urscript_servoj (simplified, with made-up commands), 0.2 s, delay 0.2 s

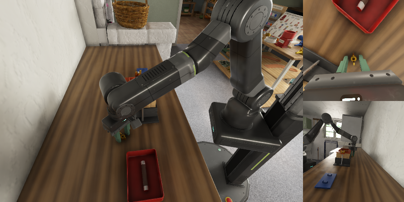R joints -35 47 64 0 69 65, 586 294 18, 0 0 -100, 50 87 0, 34. Torso joints 462. Base. Camera 435 614 502, 11 -74 -67, -98 -17 3
servoj([-0.6166, 0.8181, 1.1186, 0.0039, 1.2053, 1.1402])
rq_move(177)
set_torso([0.462])
set_base([0.000, 0.000, 0.0000])

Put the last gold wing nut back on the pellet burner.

rq_move(255)
set_base([0.000, 0.000, 0.0002])
